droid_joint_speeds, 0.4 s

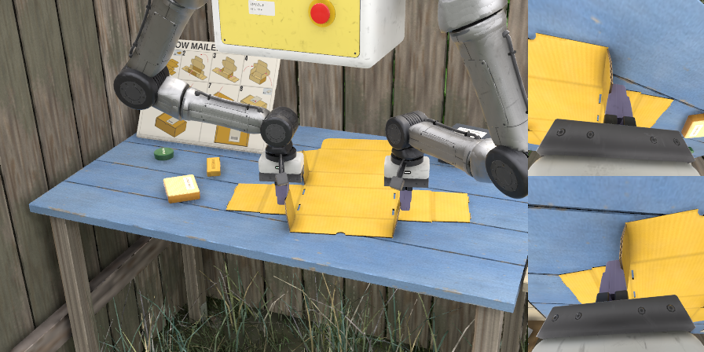R joints 1 27 -55 109 16 -87 40, 244 -113 66, 0 0 -100, -30 96 0, 0. L joints 7 41 -78 117 15 -78 95, 162 152 65, 0 0 -100, -29 96 0, 0. Torso joints 576. Base. Camera -1207 -564 871, 79 44 -44, 47 -88 -5

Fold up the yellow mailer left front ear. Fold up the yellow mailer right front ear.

[-0.01, -0.26, -0.13, -0.19, -0.18, 0.00, 0.09, 1.00, 0.10, -0.32, -0.05, -0.25, 0.01, -0.08, 0.02, 1.00, -0.001, 0.000, 0.000, 0.000]
